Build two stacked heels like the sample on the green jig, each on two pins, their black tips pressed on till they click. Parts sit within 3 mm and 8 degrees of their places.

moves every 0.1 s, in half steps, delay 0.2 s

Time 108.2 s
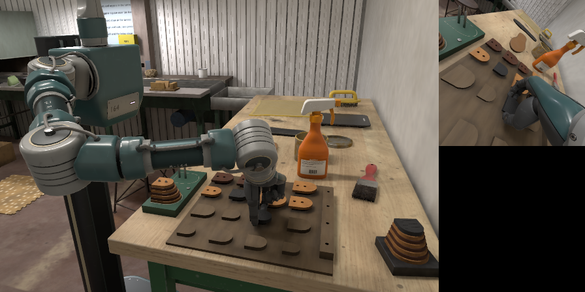C520 R519597406500600500531500595035t515521624i523572625m506572625r490541564l479540558e433549376

R477450514i500493499m500494499r500500497l500500498
R444450528r500500497l500500498
R414458538i499494499r500500497l500501498e430482469
R399466543e420482469
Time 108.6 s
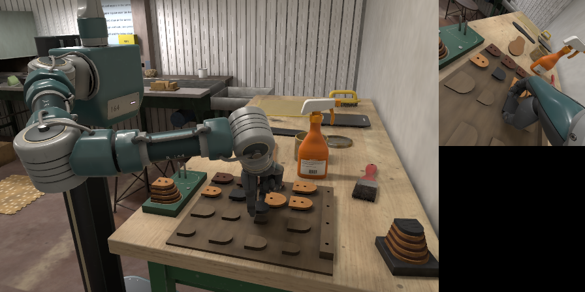C520 R516590407500600500531500595034t515522624i524571625m506571625r490540561l479540556e432547374

R393470548r500501497l500501498e414486474
R393472550e416484480
R393474548
R395478547r499501499l500501498
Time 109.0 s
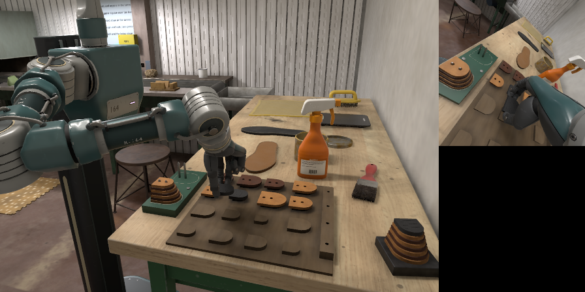C520 R496583415500600500531500595034t515521624i524571625m506571625r490541558l478541553e416543368

R393484548
R393492550
R407502543r500502499
R432514531
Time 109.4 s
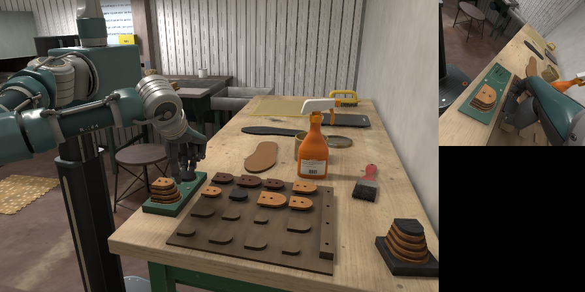C520 R474579424500600500532500595034t515521624i524571625m506571625r490542556l478542551e399540366

R461518519
hold
hold
hold
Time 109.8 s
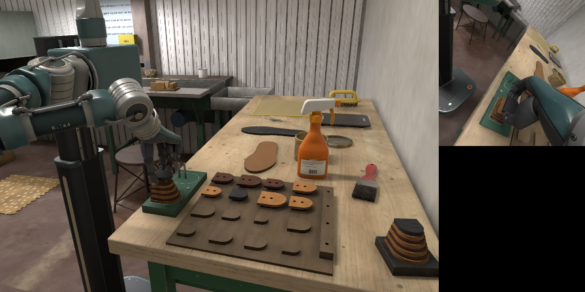C520 R462582429500600500532500595034t515521624i524571625m506571625r490543556l478542551e387538366

hold
R496502502500496500500
R496506502
R498512502
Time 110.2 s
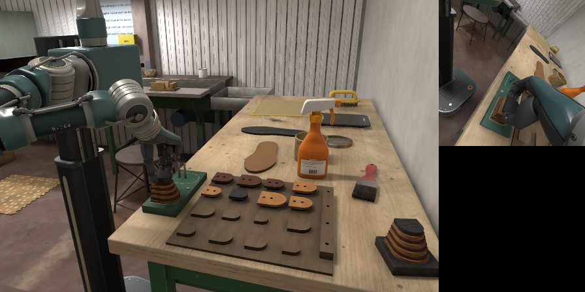C520 R462582429500600500531500595034t515521624i524571625m506571625r490543556l478542551e387538366

R500514502
hold
hold
R498500502
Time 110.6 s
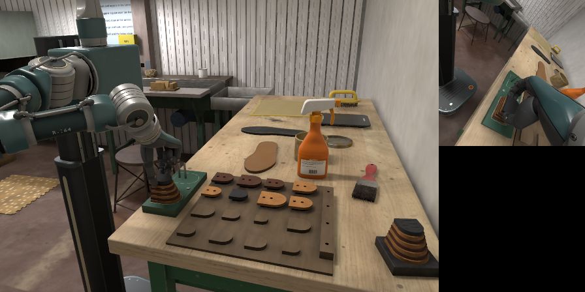C520 R462584429500600501530500595034t515521624i524571625m506571625r490543556l478542551e386539367

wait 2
Rt500506499i500497499m500497499
Rt501500500i500499500m500499500
Rt500499500i500501500m500501500
Rt500499500i500502500m500502500
Rt500498500i500503500m500503500
Rt500497500i500503500m500503500
Rt500496500i500504500m500504500r500499501l500500501
Rt500498500r500498504l500498504
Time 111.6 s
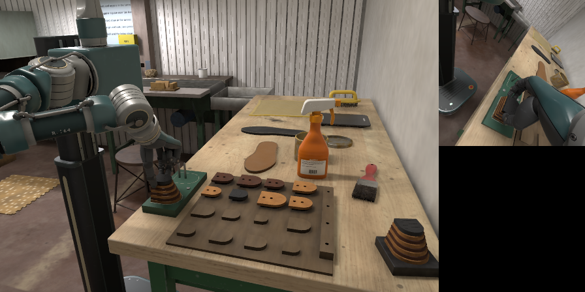C520 R462584429500600500530500595039t515519624i524573625m506573625r490543556l478542551e386539367

Rm500502500r500499503l500499503
Ri500501500m500501500r500498506l501498505
R500490504r500499504l501500503
R500476504r500500504l500500503
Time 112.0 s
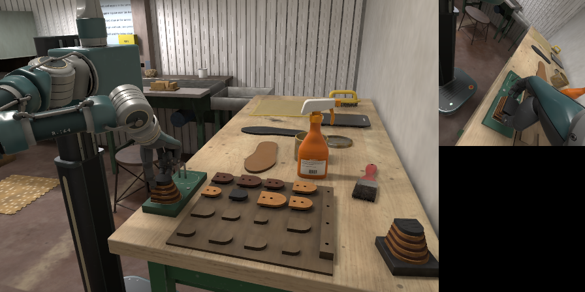C520 R462584429500600500530500595046t514516624i524577625m506577625r490542559l478540554e386539367

R497470492r500500502l500500502
R496480472r500500502
R495494460r500500502l501500501
R495506462r500500502l501500501
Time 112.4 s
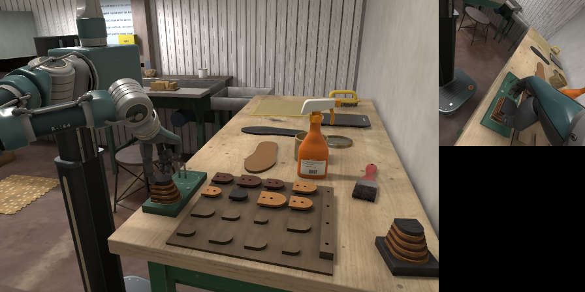C520 R462581429500600500530500595046t514516624i524578625m506578625r490541564l478540558e386538366

R496512476
R499516490r500499501l500499501
R500518500498502500500
R500524502
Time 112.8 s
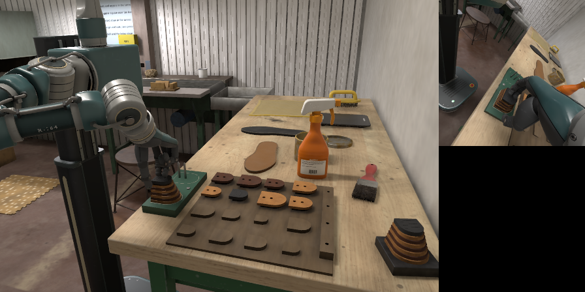C520 R461581421500600501530499595046t514516624i524578625m506578625r490541566l479540559e382537367

R500530500m500501501
R500536498i500502501
R500536498
Ri500503502m500503502
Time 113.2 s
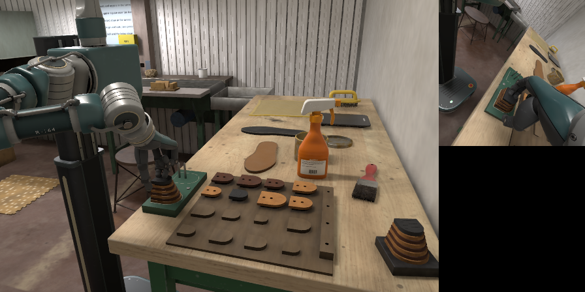C520 R461582422501600502531498595045t514516624i524576624m506576624r490540566l478539560e381537367

R500536496m500504503
Ri500504502
Ri500505502m500505503
R500532498t501497500i500508502m500508503
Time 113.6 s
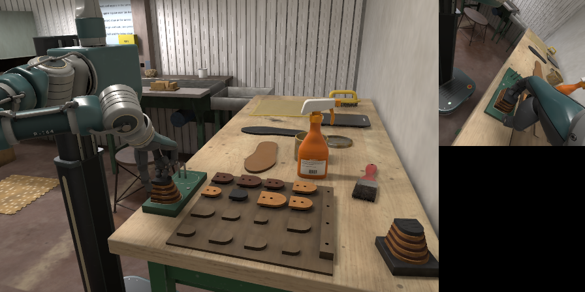C520 R461582422502600504531496595044t514516624i524576624m506576624r490540566l478539560e381537367

R500514498t501491500i499515502m500515503
R504494500t500489500i499520501m500520502
R528474504t500492500i499521499m500521501e536498494
R555462510i500509499m500515500e561502490
